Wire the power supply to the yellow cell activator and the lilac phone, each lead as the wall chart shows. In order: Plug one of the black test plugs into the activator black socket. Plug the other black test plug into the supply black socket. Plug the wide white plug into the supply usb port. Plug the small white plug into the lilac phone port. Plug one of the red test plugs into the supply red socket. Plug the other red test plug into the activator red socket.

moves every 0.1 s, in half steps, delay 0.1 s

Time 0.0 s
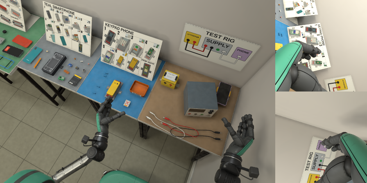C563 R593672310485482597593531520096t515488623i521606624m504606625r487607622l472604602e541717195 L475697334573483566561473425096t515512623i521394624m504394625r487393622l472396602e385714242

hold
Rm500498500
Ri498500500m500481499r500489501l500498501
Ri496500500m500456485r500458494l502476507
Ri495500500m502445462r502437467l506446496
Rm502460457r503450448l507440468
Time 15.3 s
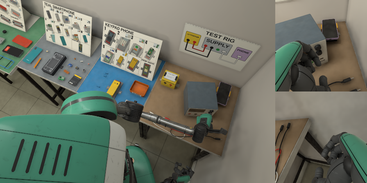C563 R561784282518554582592520467013t517527606i518567607m506543574r490540567l479539560e461729207 L598760330545589493487499401010t518471607i518436608m506457574r490460566l478461560e492720336

L501542503496500505500t500499500
L504520500t500498499i500501500
Lt500490496i501509496m500500498r500500498l500500498
L500500500t500499500i500501500m500501500r500500501l500500499
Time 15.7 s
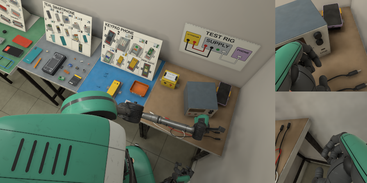C563 R561784282518554582592520467013t517527606i518567607m506543574r490540567l479539560e461729207 L597770331540591489488493401009t518471606i518437608m506456574r490460566l479461560e492721335

Lt500500501i499496501r500500501
Li499494502m500500501l500500501
hold
R500504500 L500504500e497508492
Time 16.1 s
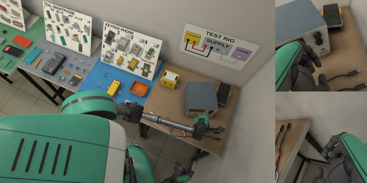C563 R561784282518554582592520467013t517527606i518567607m506543574r490540567l479539560e461729207 L597770331540591489488493401007t517469606i518437607m506457574r490460566l479461559e492721335

R500518500e498516504 L500518500e494530472
R500534500e498532504 L498536499e490552457
R498548499e499542502 L498550499e490562453
R500552500e501544503 L499550502502500501500e493560456
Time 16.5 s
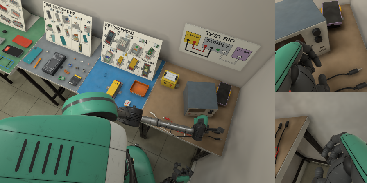C563 R561788282518554582592520467013t517527606i518567607m506543574r490540567l479539560e461732207 L597775331540591488488492401008t517469606i518437608m506456574r490460566l479461560e491726330

R500546500e502542501 L500546500e494554462
R500540500e500540500 L500540500e495550464
R500534500e498538499 L502534501e495548464
R500522500e494538499 L500522500e496548462
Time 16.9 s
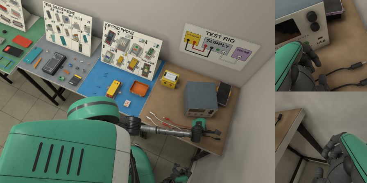C563 R561798282518554582592520467013t517527606i518567607m506543574r490540567l479539560e461741207 L597785331539591488487493401008t517469606i518436608m506456574r490460566l479461560e489738321

Re495522497 Le497528465
hold
hold
L499502502
